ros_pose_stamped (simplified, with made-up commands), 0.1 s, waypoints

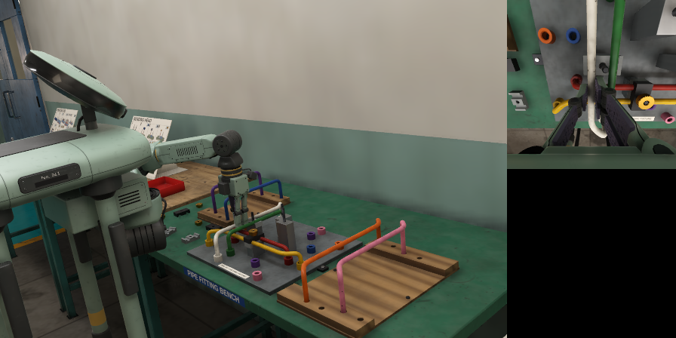R 547 10 84, 0 0 -100, 0 -100 0, 11. Base. Camera -290 -1213 652, 58 77 -27, 77 -62 -13
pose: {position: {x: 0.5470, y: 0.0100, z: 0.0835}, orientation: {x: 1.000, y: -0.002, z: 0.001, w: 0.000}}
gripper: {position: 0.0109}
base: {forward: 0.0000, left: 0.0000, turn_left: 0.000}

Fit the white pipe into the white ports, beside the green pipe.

pose: {position: {x: 0.5470, y: 0.0100, z: 0.0835}, orientation: {x: 1.000, y: -0.002, z: 0.001, w: 0.002}}
gripper: {position: 0.0211}
base: {forward: 0.0002, left: 0.0003, turn_left: 0.000}
